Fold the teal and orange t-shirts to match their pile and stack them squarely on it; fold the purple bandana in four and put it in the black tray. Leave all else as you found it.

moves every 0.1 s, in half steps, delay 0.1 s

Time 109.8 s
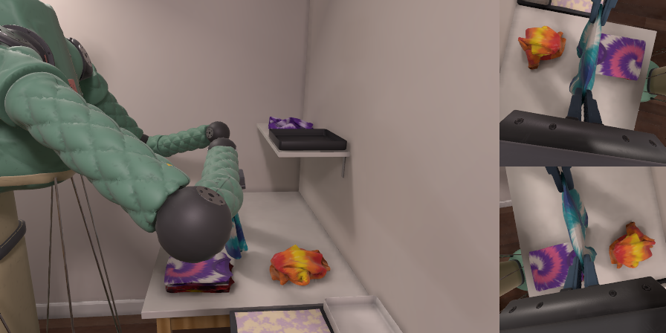C516 R483617520509592539598486511007e470562371 L479616554517592464402514490006e376598649

R495504436e476478446 L495504436
R495504438 L493504438500498500500
R496506444 L494504446
R495506456 L495504456
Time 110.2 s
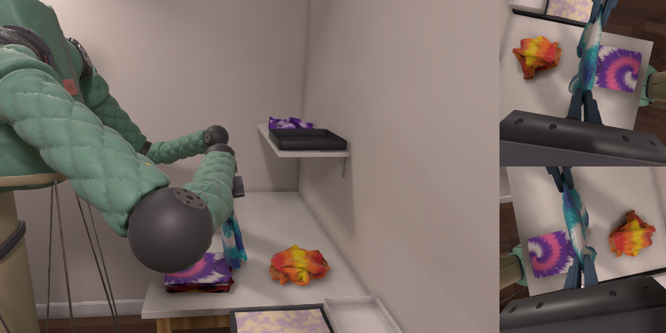C516 R483618507509592539598486511007e464558359 L478618540517592464402514489006e380604641

R496502468 L498504468
R496500478 L498502480
R497500490 L497500490
hold
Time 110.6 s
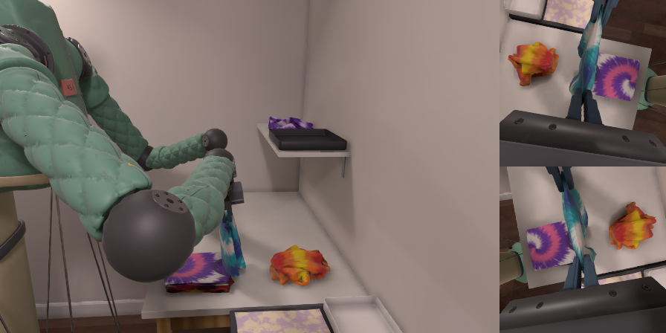C516 R482619500509592539598486511007e461557355 L478619534517592465402514489006e383607637

hold
hold
hold
hold
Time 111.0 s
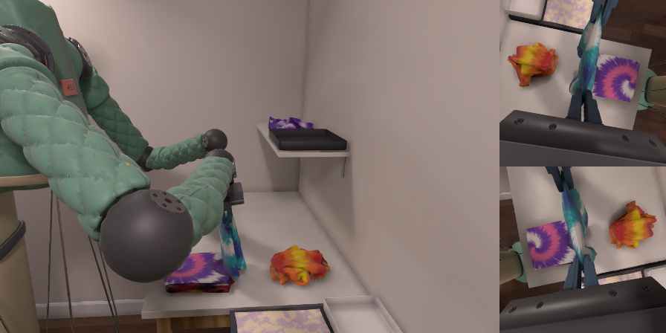C516 R482619500509592539598486511007e461557355 L478619534517592464402514489006e382607637

R496496502 L496498502
hold
R496498502
hold
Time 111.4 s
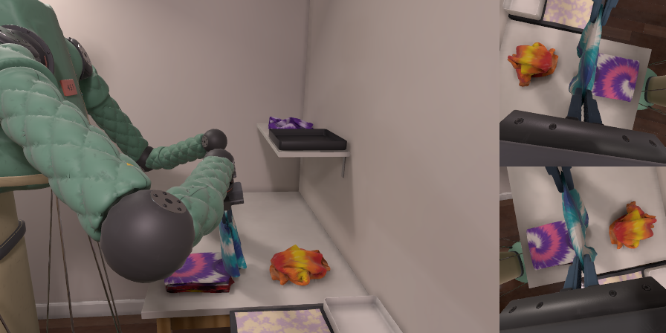C516 R482619500509592539598486511007e461557355 L478619534517592464402514489006e382607637

hold
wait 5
R492500501500498498500 L492500501
R486502499 L486502501
R478506498 L478506500
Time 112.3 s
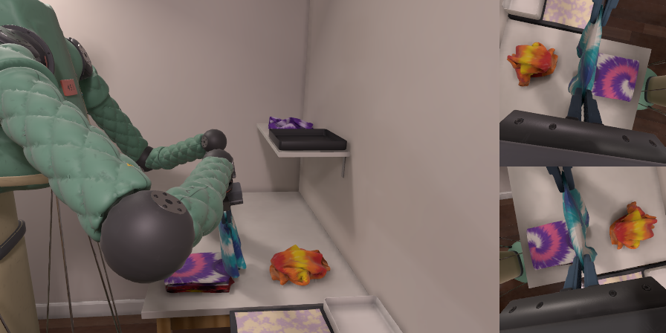C516 R481620500509592539598486512007e461557355 L477620534517592465402514489006e381607637

R472510498 L472510498500498500500
R468516498500498500500 L466516497
R466522497 L464520497e476502506
R466528497 L466526497e476502506
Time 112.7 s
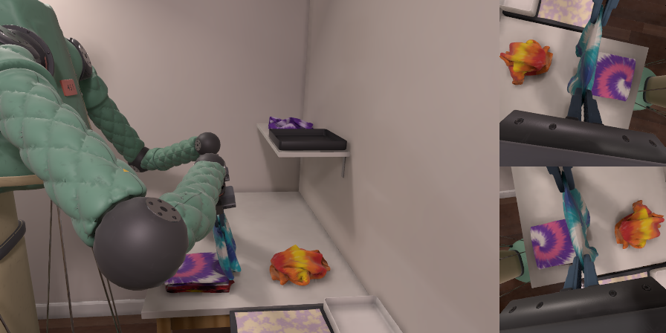C516 R475624500508592539598486512007e458560354 L470623533517592465402514488006e375607639

R468530496 L468530498500498500500e474504504
R470532496 L470532498
R472532496 L470532496
R470534496 L470534496
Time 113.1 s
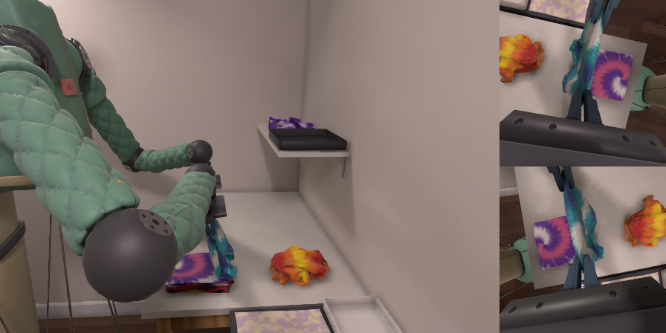C516 R468631499508592539598486512007e455564353 L464631532518592465402514487006e368609639

R470532496e494512502 L470532498
R470530498 L470532498
R472530498 L470532496
R470532496 L470532498
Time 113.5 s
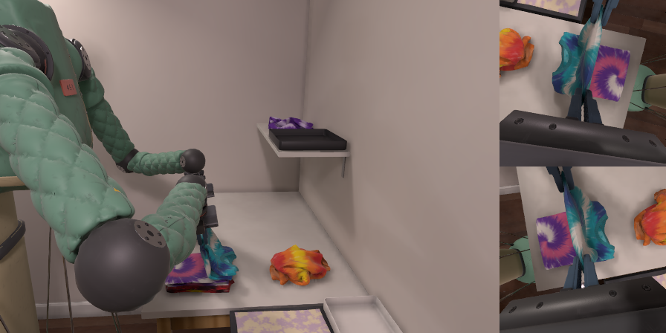C516 R462638498508592539598486512007e453568353 L458638532518592465402514487006e362610640

R470532496 L470532498
R472530496 L472530496
R470534496 L470532496
R470532496 L470532496e480500502
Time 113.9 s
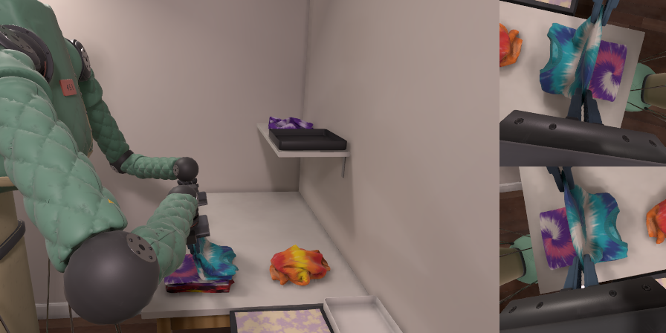C516 R456646497508592539598486512007e449572353 L452646531518592465402514487006e355610640

R472532496 L470532496
R472532496 L470532498
R470532496 L470532498
R474526496 L474528498
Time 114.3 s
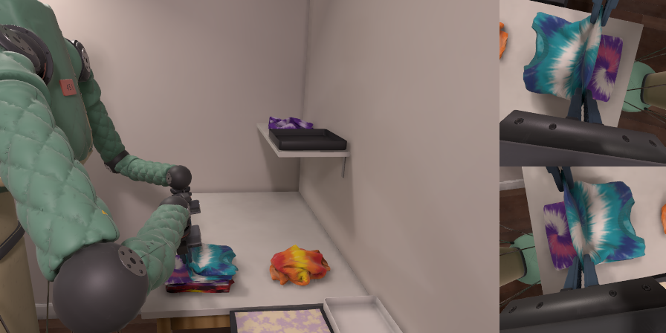C516 R450653497508592539598486512007e445576352 L446653530518592465402514487006e349610640

R478522498 L480524498
R484516499 L484516499
R488510499 L488510499
R494504498 L494504500
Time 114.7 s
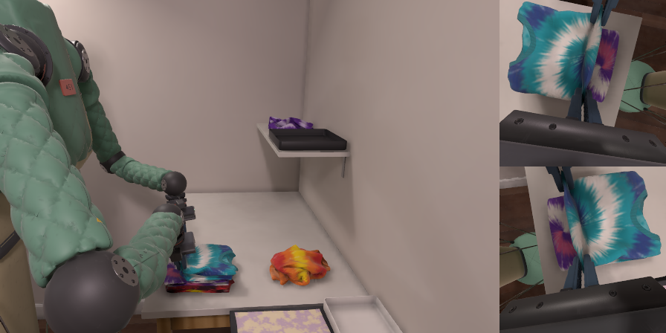C516 R447658496508592539598486512007e443579352 L442657530518592465402514487006e345611640

hold
L498498500
hold
R496498500
R494502500 L494502500
R490506499e506498504 L490506501
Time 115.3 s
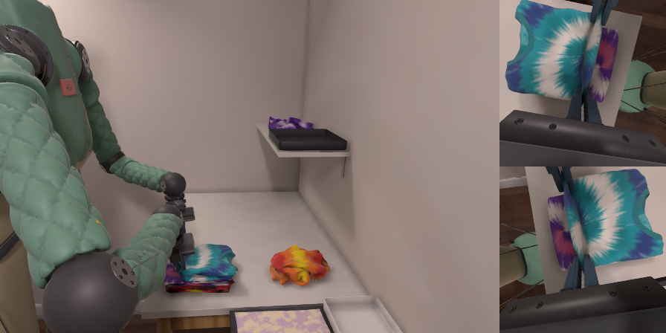C516 R446658496508592539598486512007e442579352 L442658530518592465402514487006e345611640

R486510497e504500504 L486510499
R484514497e498506504 L484514497
R482516497e494510502 L482516497
R482516497e494508502 L482516497
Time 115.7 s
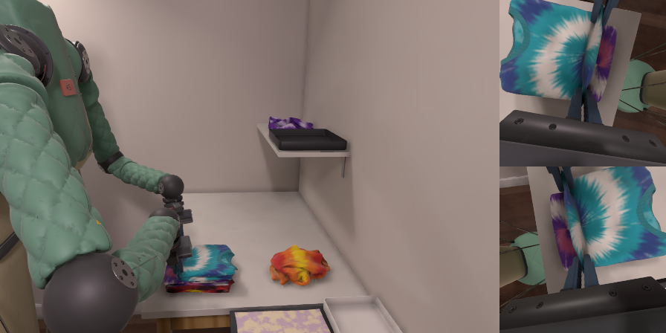C516 R444661496508592539598486512007e442580353 L439661529517592465402514487006e342611640

R486512499e494508504 L484512499
R490508499 L488508501
R492506501
hold
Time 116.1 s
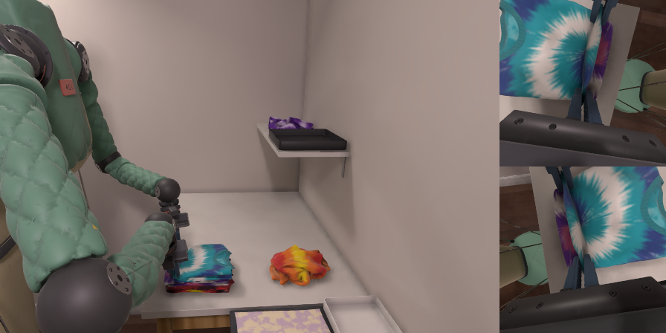C516 R441663495509592539598485512007e440582353 L437663529518592465402514487006e340611640

R498500500 L498500498
hold
hold
hold
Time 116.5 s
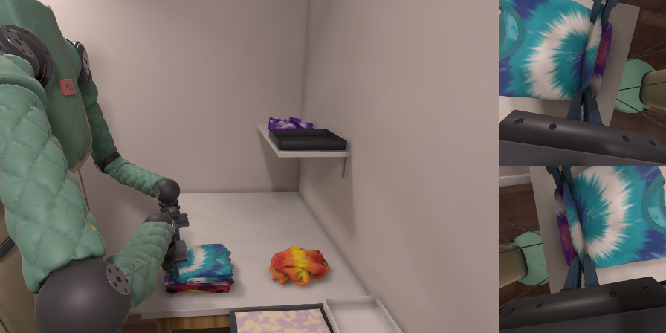C516 R441664495509592539598485512007e440582352 L437664529518592465402514487006e340611640

R494500500500498500519 L496498500500500500520
R494498500 L494498500
R492496499 L492496499
R492494499 L490494499
R490494499 L488492499
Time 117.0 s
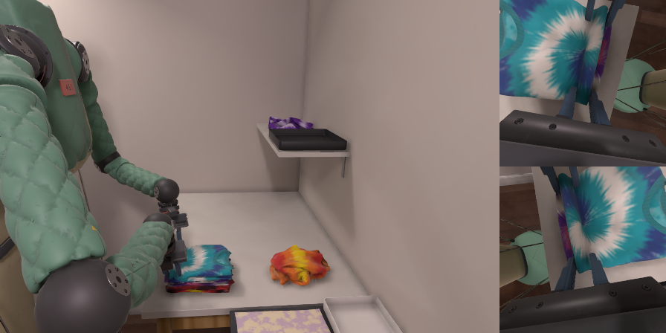C516 R440663495508592539598485513026e440582352 L436663529518592465402514487026e339611640

R486494499 L488494499e504496504
R482494499 L484494497
R480494498 L480494498
R476494498 L476496498
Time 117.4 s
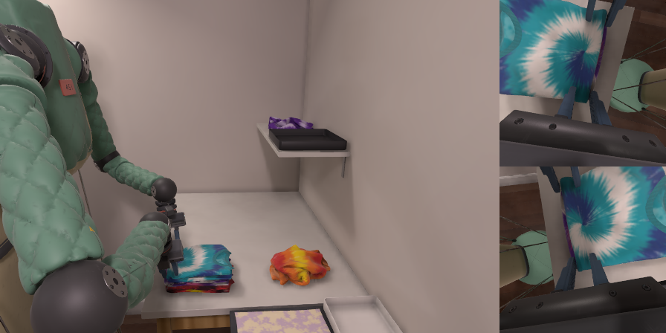C516 R437662495508592539598485513026e438582352 L433662528518592465402514487026e338610641

R474494496 L474494496
R474488496 L474488496
R476482498 L476482498
R480472498 L482472499
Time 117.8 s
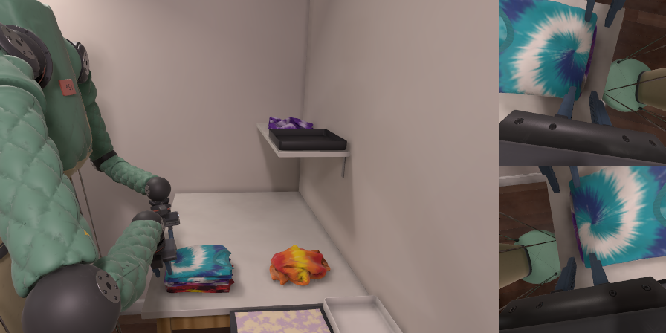C516 R432661494508591539598485513026e436583350 L428661528518592465402514487026e334609642

R486464497 L486464497
R492454499e514484497 L492456499e513494509
R496454500 L496452498e519494509
R498468500 L498468500
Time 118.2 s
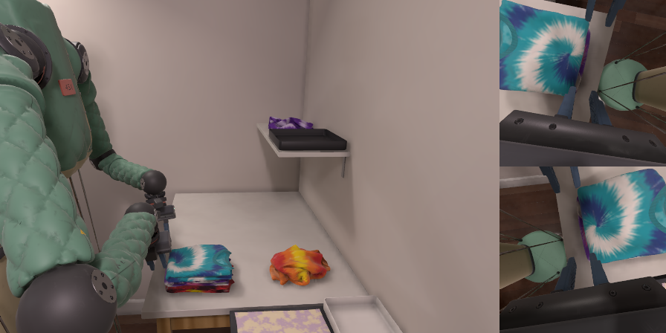C516 R430653494509592539598485513026e438580349 L425653528518592465402514487026e335607644

R498488500 L498488500
hold
hold
hold
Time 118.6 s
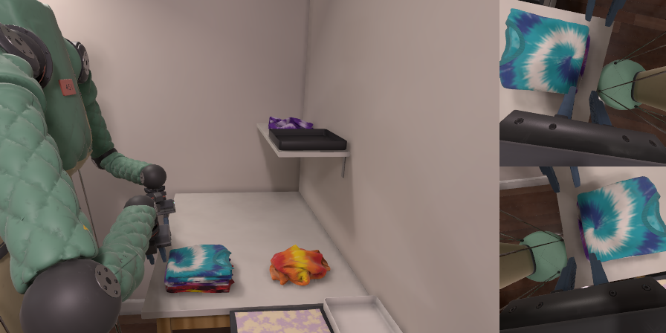C516 R430650494508592539598485513026e438580349 L425650528518592465402514487026e336607644

hold
hold
L500500498
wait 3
R508496501498504502524
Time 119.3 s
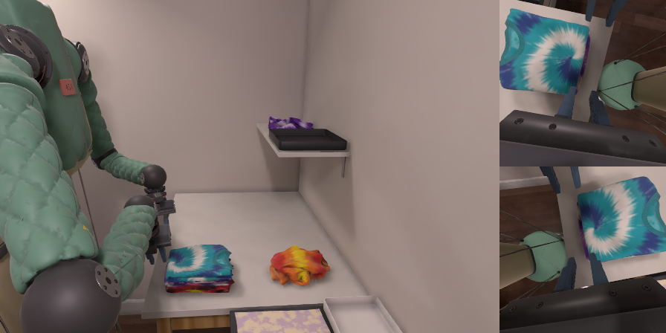C516 R430650494508592539598485513026e438580349 L426650527518592465402514487026e336607643

R522492500496510504500
R536490501494514506500
R546488502493518509500
R560486503491522511500
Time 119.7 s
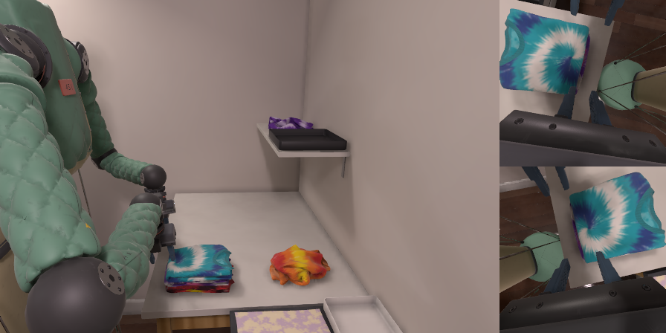C516 R436649494508593536599490506050e441579351 L426650527518592465402514487026e336607643

R571484505491526513500e536490523
R575482506491528513500e538488525
R573484508491528513500e536492529
R577484508489530513500
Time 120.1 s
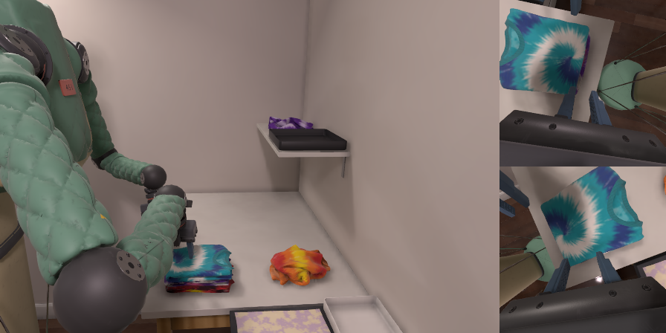C516 R452646495505596528599499486050e448577356 L426650527518592465402514487026e336607643

R575486508489528513500
R577488512489528513500
R575492510491528513500
R577494512493530509500
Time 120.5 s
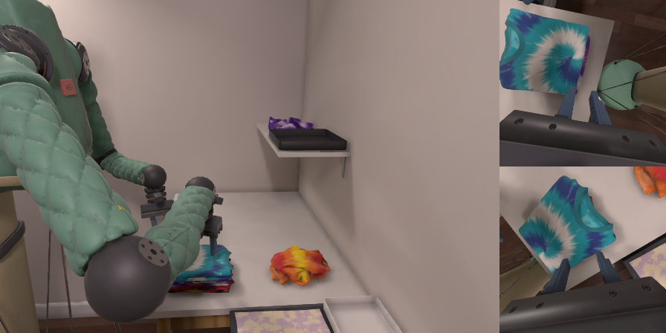C516 R469644498500598520593507465050e455577363 L426650527518592465402514487026e336608643

R579496512492530507500
R579498516494530502500e529500540
R582496518494532500500
R582496522494530500500
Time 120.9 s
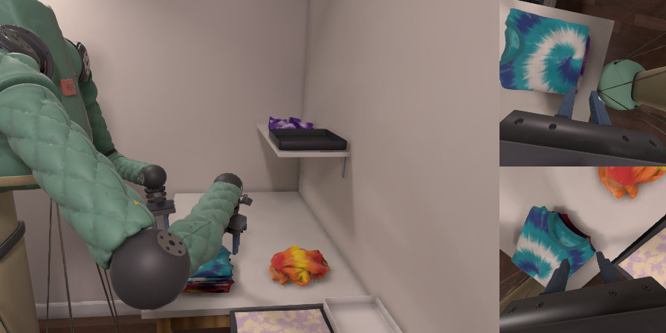C516 R487644501499599515582509444050e460577372 L426650527518592465402514487026e336607643

R582498524496530502500
R580496526496532500500
R582496526494532500500
R582496528494530500500
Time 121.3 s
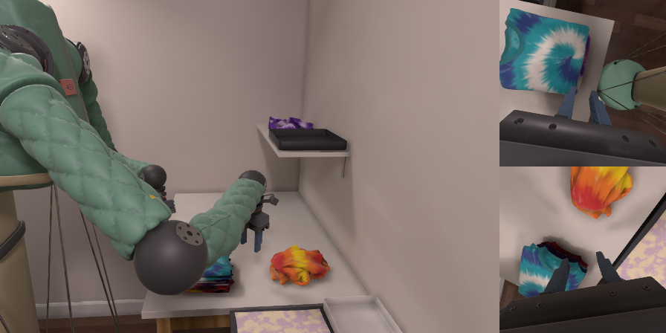C516 R505643507501599511567508426050e466579383 L426650527518592465402514487026e336607643

R581496530496530500500
R583496534496532500500
R583496536496532500500
R581496536494532500500
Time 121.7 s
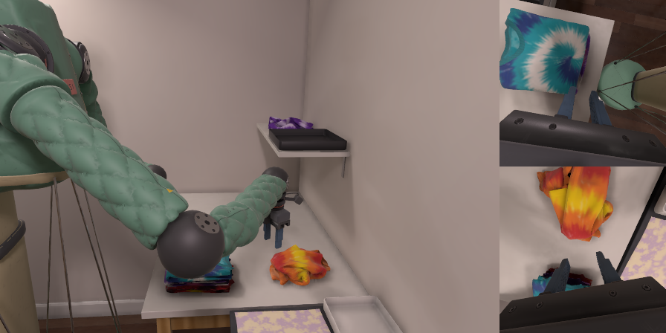C516 R523643514501600507547506412050e472579397 L426650528518592465402514487026e336607643

R581498536494530500500
R583496540496530500500
R583494540496532500500
R573494534496528500500
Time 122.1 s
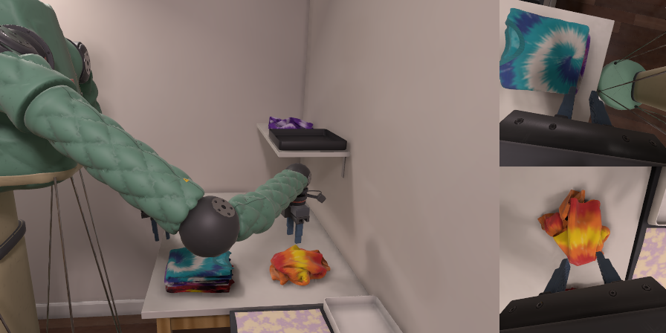C516 R542643523500600503526503403050e478578414 L426650528518592465402514487026e335607643

R558496528496522500500
R544498521498516498500
R531494514498512498500
R514496505
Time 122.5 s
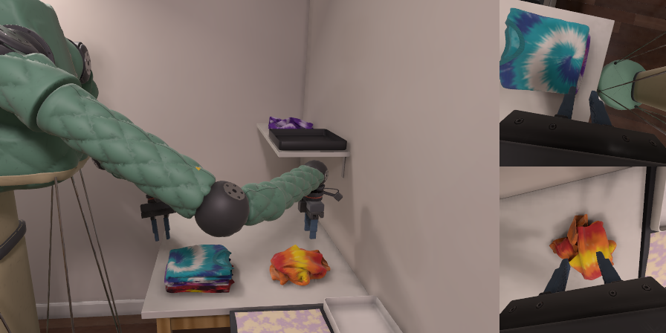C516 R554643529500600501510501401050e481575426 L426650528518592465402514487026e335607643

R502496500
hold
hold
hold
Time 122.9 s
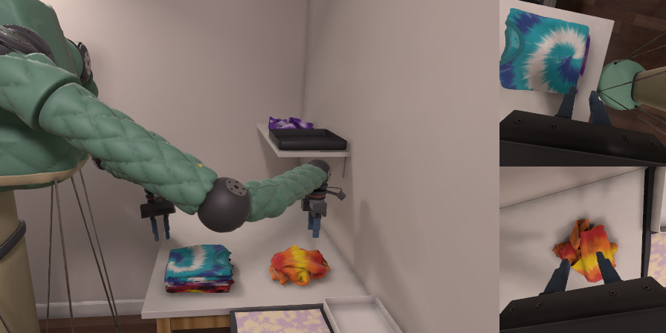C516 R555643529500600500509500400050e481575426 L425650527518592465402514487026e335607643

hold
R500498498
R500498496
hold
R498496496
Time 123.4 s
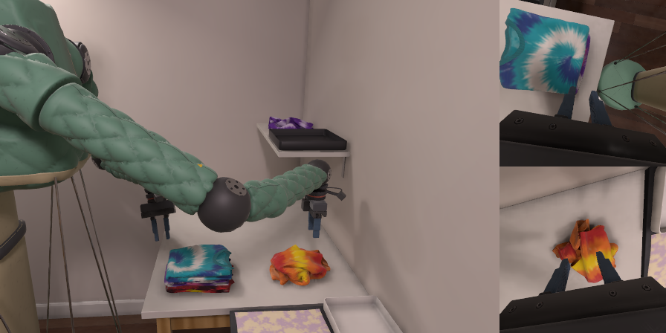C516 R555643529500600500509500400050e481575426 L426650528518592465402514487026e335607643

hold
hold
R502500496500500500492
R505504492502502498500
R509510489
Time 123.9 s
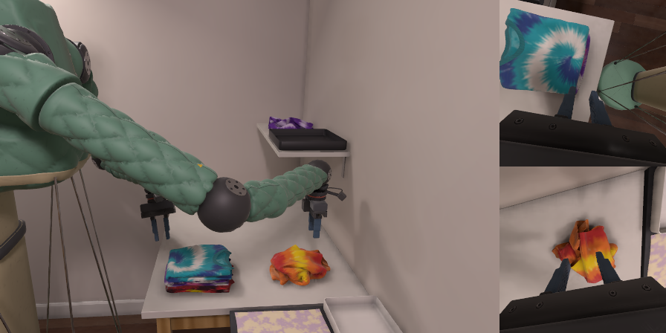C516 R556644529501600500508500400042e481575426 L426650528518592465402514487026e335607643

R511514485500502496500
R515518483500502494500
R517522483502502494500
R515524483502502494500
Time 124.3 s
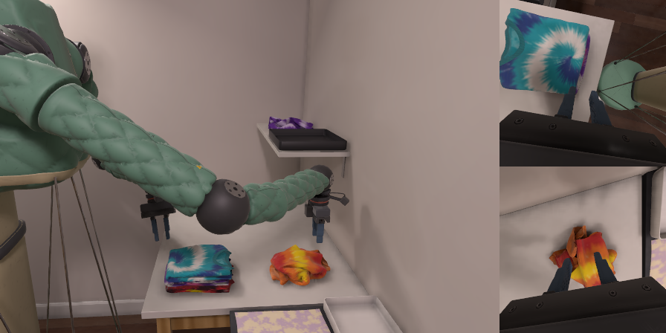C516 R559648526504600501507500400042e481576425 L426650528518592465402514487026e335607643

R513526485502502494500
R509526489502502494500
R506526494502502494500
R502528496
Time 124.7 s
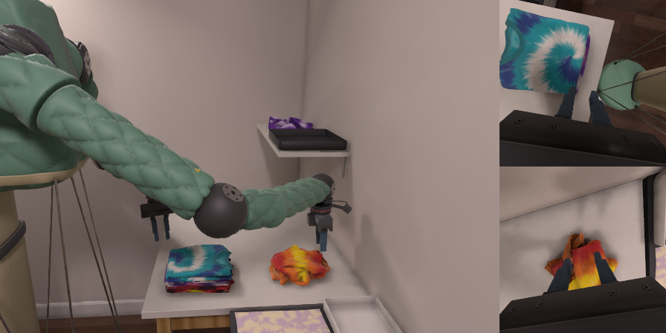C516 R562655524508600501505501400042e479578425 L426650528518592465402514487026e335607643

R500530498
R498530498
R496528500
R498526498
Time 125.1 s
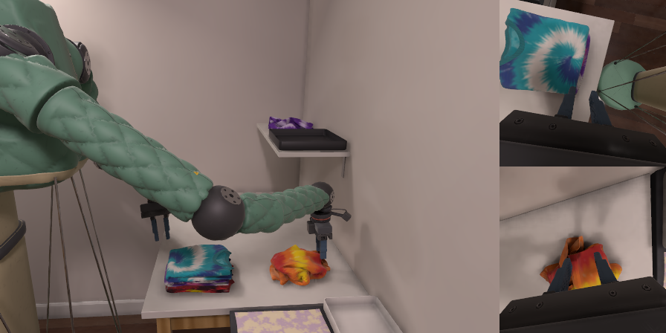C516 R562662524509600501505501400042e478581427 L426650528518592465402514487026e335607643

R498522498
R500514498
R500508498
R498502496
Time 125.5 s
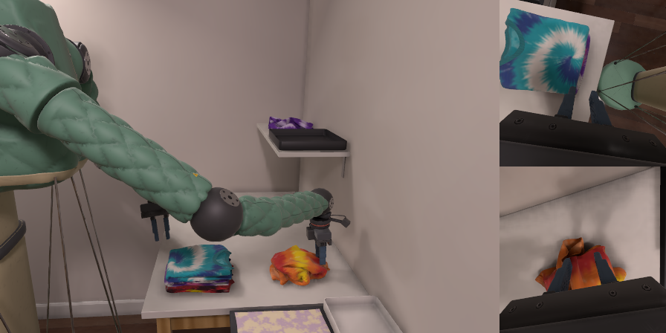C516 R562666524509600501505501400042e477582429 L426650528518592465402514487026e335607643

hold
hold
hold
R498500498
R498504498
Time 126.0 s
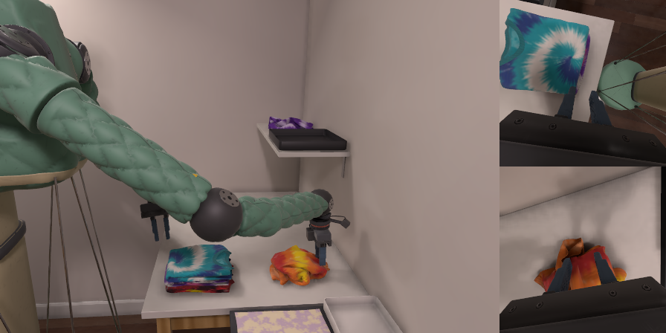C516 R562667524509600502505501400042e477582429 L426650528518592465402514487026e335607643

R496506498
R496506498
R496508498
R496510496
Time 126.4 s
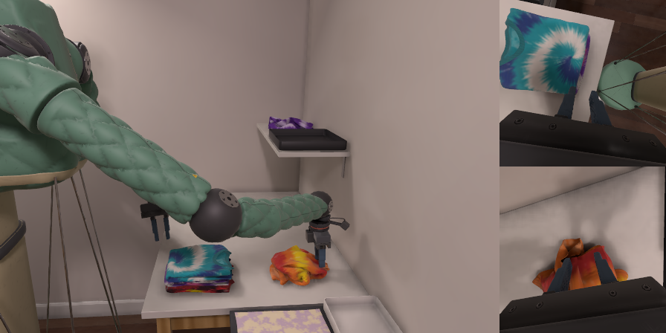C516 R562669524509600501505501400042e477583429 L426650528518592465402514487026e335607643

R496508496
R496504498
R496500498
hold
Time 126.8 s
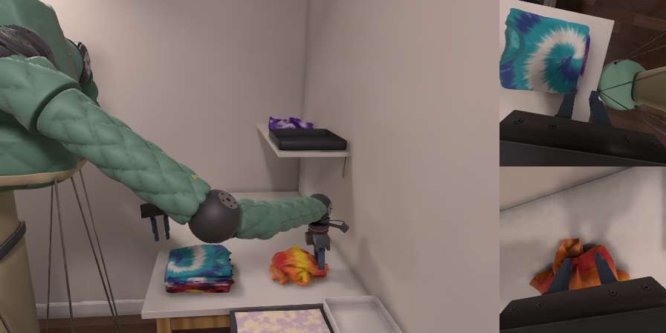C516 R561671524509600501505501400042e476583429 L426650528518592465402514487026e335607643

hold
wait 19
R498502498
R498508498
R498510498
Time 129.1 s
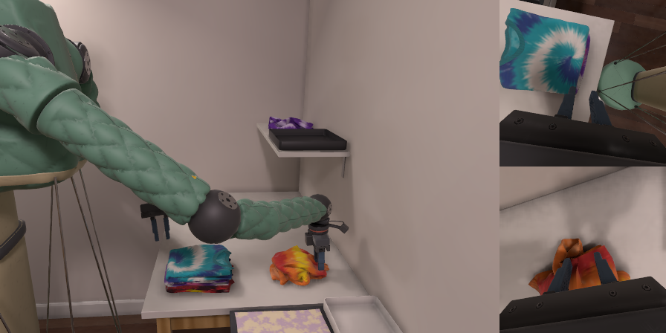C516 R561672524509600501505501400042e476584430 L426650528518592465402514487026e335607643

R498508498
R498504498
hold
hold
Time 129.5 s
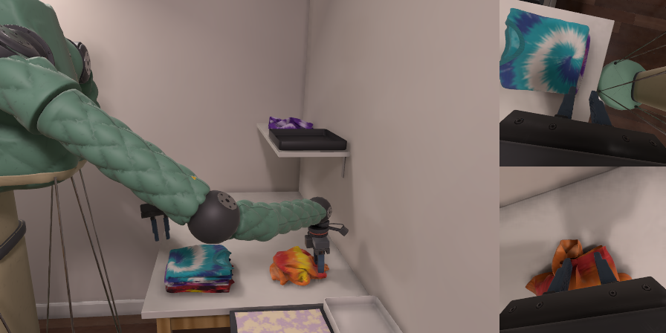C516 R561673524509600501505501400042e476584430 L426650528518592465402514487026e335607643

hold
R498498502500500500490
R498498504500500500490
R498496502500500500490
R498496498500500500490
R498498498502500500496
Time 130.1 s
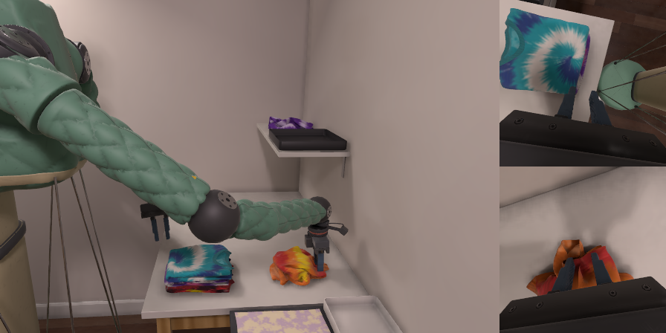C516 R561673524509600501505501400032e476584431 L426650528518592465402514487026e335607643

hold
hold
hold
R498496500500500500490
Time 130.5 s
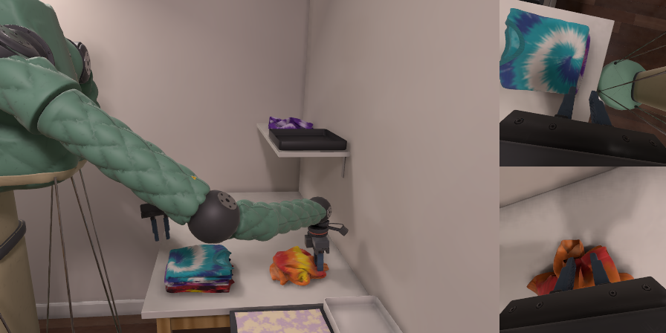C516 R561673524509600502505502400028e476584431 L426650528518592465402514487026e335607643

R498496504500500500490
R498496502500500500497
hold
hold
